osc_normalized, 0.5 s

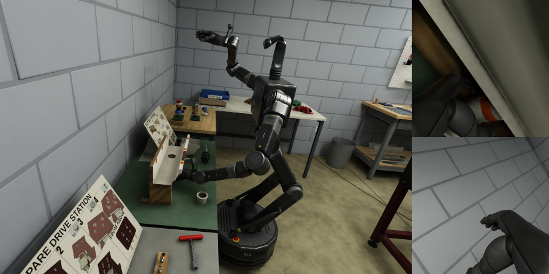R 451 -294 776, 94 30 -15, 34 -87 35, 96, tips 15 -12 123, 21 106 124, 4 106 125, -13 107 122, -28 104 102. L 532 208 87, 45 -90 -1, -84 -42 33, 66, tips 15 -7 124, 23 -87 125, 6 -88 125, -10 -41 62, -22 -40 55. Base. Camera 372 1330 772, -1 -92 -40, -100 -2 9

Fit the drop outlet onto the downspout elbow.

[0.000, 0.000, 0.000, 0.000, 0.000, 0.000, -1.00, 0.000, 0.000, 0.000, 0.000, 0.000, 0.000, 0.000, 0.000, 0.000, 0.000, 0.000, 0.000, 0.000, 0.000, 0.000, -0.061, 0.149, 0.030, 0.000, 0.000, 0.000, -0.36, 0.000, 0.000, 0.000, 0.000, 0.000, 0.000, 0.000, 0.007, 0.001, 0.001, -0.001, 0.008, -0.002, 0.001, 0.008, 0.000, 0.000, 0.000]
